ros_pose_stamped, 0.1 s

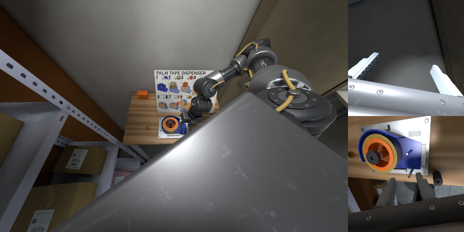R 310 -271 118, 14 23 -96, -42 -87 -27, 42. L 425 -267 1018, 45 -89 -2, -72 -35 -60, 110. Base. Head -36 60. Camera 104 -39 749, 41 -29 -87, -59 -81 0
right_pose: {position: {x: 0.3102, y: -0.2712, z: 0.1183}, orientation: {x: -0.966, y: 0.222, z: -0.043, w: 0.127}}
right_gripper: {position: 0.0417}
left_pose: {position: {x: 0.4255, y: -0.2671, z: 1.0182}, orientation: {x: 0.457, y: -0.547, z: 0.683, w: 0.160}}
left_gripper: {position: 0.1100}
base: {forward: 0.0000, left: 0.0000, turn_left: 0.000}
head: {pan: -0.627, tilt: 1.046}

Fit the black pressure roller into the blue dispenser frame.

right_pose: {position: {x: 0.2930, y: -0.2821, z: 0.1160}, orientation: {x: -0.985, y: 0.033, z: -0.083, w: 0.148}}
left_pose: {position: {x: 0.4256, y: -0.2672, z: 1.0181}, orientation: {x: 0.458, y: -0.546, z: 0.683, w: 0.160}}
base: {forward: 0.0000, left: -0.0001, turn_left: 0.000}
